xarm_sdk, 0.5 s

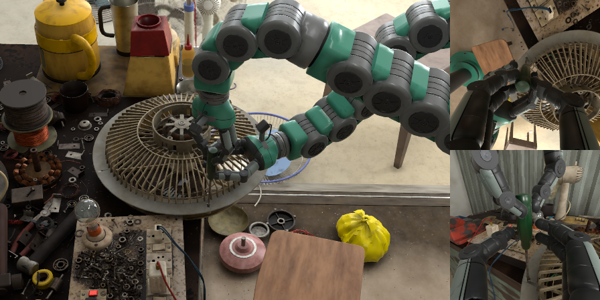R 787 242 184, 64 76 3, 76 -64 3, 30, tips 0 -24 145, 12 23 147, -12 23 146. L 792 246 226, 1 2 -100, 98 -18 0, 11, tips 0 14 144, 12 -15 146, -12 -13 146. Camera 435 1195 1163, 24 -70 -67, -94 -35 3
right.set_servo_cartesian([786.9, 242.4, 183.6, 45.6, -87.5, -175.7])
right.set_gripper_position(204)
right.move_thumb(0.0, -24.2, 145.3)
right.move_index(11.5, 23.2, 146.5)
right.move_middle(-11.5, 23.0, 146.3)
left.set_servo_cartesian([791.9, 246.0, 226.4, 179.9, -1.0, 79.4])
left.set_gripper_position(74)
left.move_thumb(0.0, 14.4, 144.3)
left.move_index(11.5, -14.8, 146.4)
left.move_middle(-11.5, -12.6, 145.6)

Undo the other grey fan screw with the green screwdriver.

right.set_servo_cartesian([787.0, 242.3, 183.6, 45.4, -87.5, -175.5])
right.set_gripper_position(33)
right.move_thumb(0.0, -9.7, 142.1)
right.move_index(11.5, 11.2, 144.5)
right.move_middle(-11.5, 12.6, 144.2)
left.set_servo_cartesian([792.9, 246.2, 225.4, 179.8, -1.0, 79.2])
left.set_gripper_position(2)
left.move_thumb(0.0, -10.9, 130.7)
left.move_index(11.5, 9.2, 135.4)
left.move_middle(-11.5, 6.3, 136.8)
